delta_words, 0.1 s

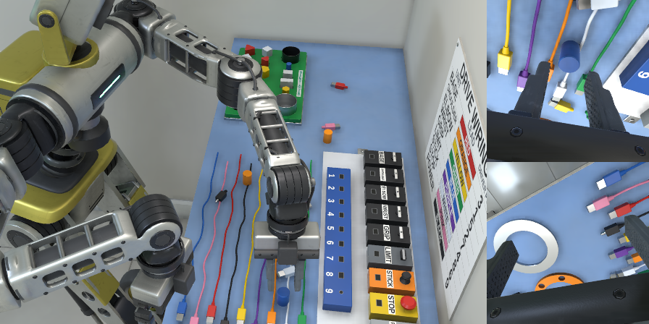R -120 818 522, 0 100 0, 36 0 93, 110. L 73 892 620, 0 97 -24, 100 0 0, 36. Base. Camera 1800, 0 69 72, 100 0 0

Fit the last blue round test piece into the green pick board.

R right 0 L down 18 B500500500
